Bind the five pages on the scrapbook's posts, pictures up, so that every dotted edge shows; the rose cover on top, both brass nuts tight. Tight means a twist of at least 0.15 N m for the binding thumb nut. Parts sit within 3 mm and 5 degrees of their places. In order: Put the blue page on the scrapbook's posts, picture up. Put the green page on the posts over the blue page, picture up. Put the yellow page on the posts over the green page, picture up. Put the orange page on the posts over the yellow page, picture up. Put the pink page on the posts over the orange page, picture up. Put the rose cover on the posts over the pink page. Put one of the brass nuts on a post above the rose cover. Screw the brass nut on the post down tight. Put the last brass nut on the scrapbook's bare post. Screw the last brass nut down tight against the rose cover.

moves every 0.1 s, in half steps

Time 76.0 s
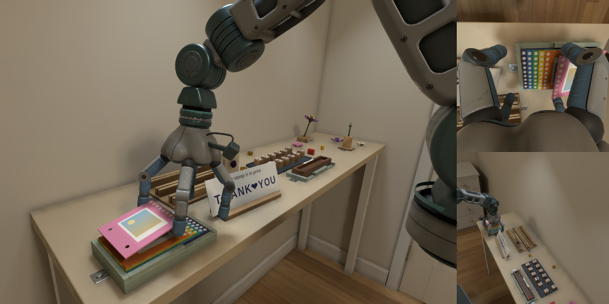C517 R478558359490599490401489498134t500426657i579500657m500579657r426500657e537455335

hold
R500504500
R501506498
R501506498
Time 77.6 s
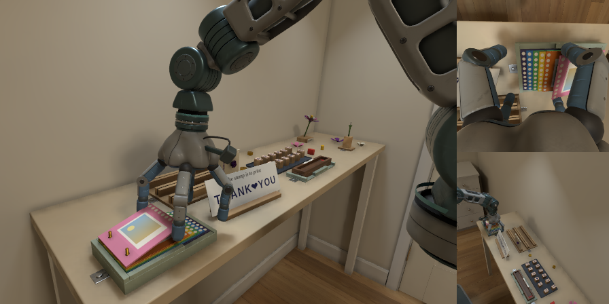C517 R478559359492599492400492497134t500426657i579500657m500579657r426500657e535455334

hold
hold
R502500501501500498500t500496500i453500499m500453499r496500500
R502500501503500495500t500484500i465500507m500465507r484500500
R500502500506500495500t500484500i470500509m500470509r483500500
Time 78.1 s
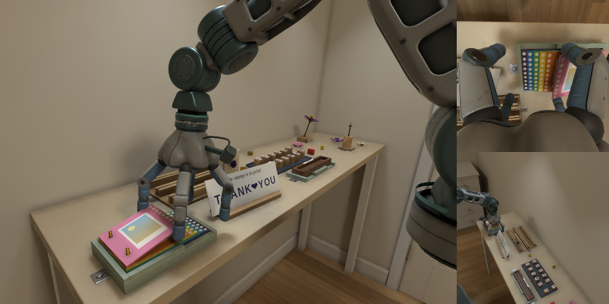C517 R478559359494600493400494497140t500420658i579500658m500579658r421500658e535456334

R500502500506500495500t500489501i474500509m500474509r486500500
R500502500506500495500t500494500i478500507m500478507
R500502500506500495500i481500506m500480506
R500504497506500495500i483500504m500483504
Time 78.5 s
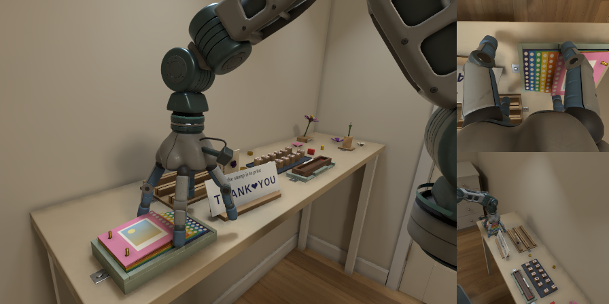C517 R478560360497600497400497497155t500407658i581500663m500581663r407500658e533456332

R500502500505500496500i485500503m500485503
Ri488500502m500488502
R502500501501500498500i490500502m500490502
Ri492500501m500493501
